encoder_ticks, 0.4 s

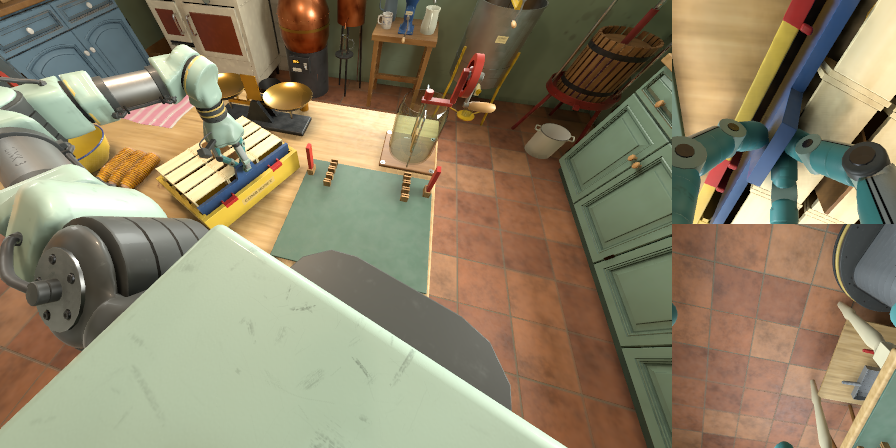R joints 128 88 -94 119 -145 164 52, 290 -460 1137, 0 0 -100, 0 100 0, 142, tips 0 -82 147, 71 41 147, -71 41 147. L joints 125 92 -131 107 -122 101 126, 338 527 934, 0 -4 -100, -79 62 -2, 9, tips 0 8 146, 17 -11 147, -8 -4 146. Torso joints 384. Base. Head 32 59. Camera 80 36 1402, 43 27 -86, 53 -85 0
3500,3044,981,3403,401,3914,2641,142,0,-82,147,71,41,147,-71,41,147,3474,3091,555,3267,660,3198,3484,9,0,8,146,17,-11,147,-8,-4,146,384,0,0,2048,2415,2721

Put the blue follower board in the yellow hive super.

3500,3044,981,3403,401,3915,2641,142,0,-82,147,71,41,147,-71,41,147,3474,3091,554,3268,660,3197,3485,58,0,41,145,37,-22,146,-31,-18,146,384,0,0,2048,2415,2721
